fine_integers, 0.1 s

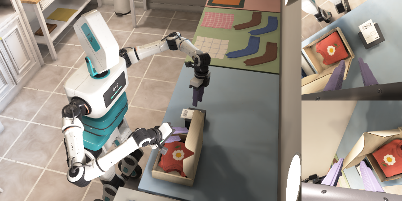R 542 -82 343, 37 74 -56, -48 -37 -79, 50. L 522 190 304, -3 -11 -99, 18 98 -11, 40. Base. Camera 890 -931 1452, -36 62 -69, 89 44 -7
54227,-8166,34348,-20270,7825,-1079,4998,52188,18971,30396,-2849,-31060,1755,3981,0,0,0

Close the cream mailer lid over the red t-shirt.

54844,-9478,34957,-21566,7664,-1211,5398,52731,19029,31090,-658,-31035,2376,4381,-1,-1,-4
